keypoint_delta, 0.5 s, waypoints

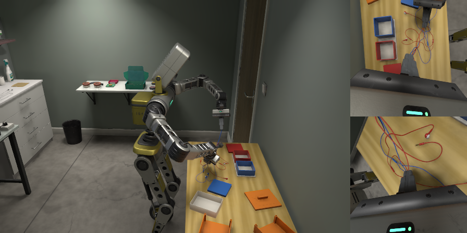R 211 950 1399, 8 82 57, 77 31 -55, 0. L 302 792 1558, 0 87 -49, -93 18 32, 0. Base. Camera 1801, 0 41 91, 100 1 0

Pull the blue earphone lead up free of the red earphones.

R500500500497499502503501497 L498490503498499497507497495 B500500500
